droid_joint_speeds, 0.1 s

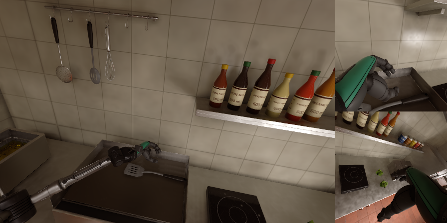R joints 135 -6 -89 11 -90 95 -164, 553 -82 761, 6 0 -100, 100 0 6, 96, tips 15 -12 123, 21 106 124, 4 106 125, -13 107 122, -28 104 102. L joints 9 52 2 96 32 -39 68, 592 457 312, 65 -33 -68, -65 -71 -28, 36, tips 15 -22 124, 24 -72 126, 7 -72 125, -10 -40 66, -22 -39 59. Torso joints 449. Camera 241 -28 874, 56 70 -46, 81 -58 10

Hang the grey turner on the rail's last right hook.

[0.00, 0.00, 0.00, 0.00, 0.00, 0.00, 0.00, 0.00, 0.000, 0.000, 0.000, 0.000, 0.000, 0.000, 0.000, 0.000, 0.000, 0.000, 0.000, 0.000, 0.000, 0.000, 0.000, 0.08, -0.19, -0.26, -0.32, -0.01, 0.24, -0.20, 0.63, 0.000, 0.000, 0.000, 0.000, 0.000, 0.000, 0.000, 0.000, 0.000, 0.000, 0.000, 0.000, 0.000, 0.000, 0.000, 0.000]
